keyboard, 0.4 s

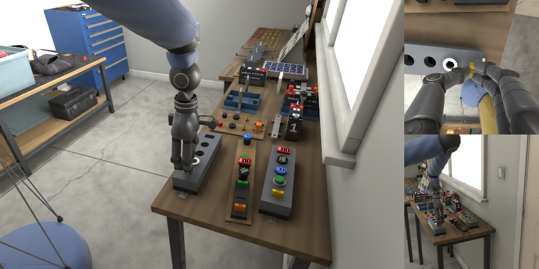R -41 486 564, -1 100 -4, -29 -4 -96, 2, tips 0 -13 175, 15 12 177, -15 11 178. Base. Camera 585, 0 56 83, 100 0 0

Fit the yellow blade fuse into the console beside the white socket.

> f3 w1 k1 q1 x2
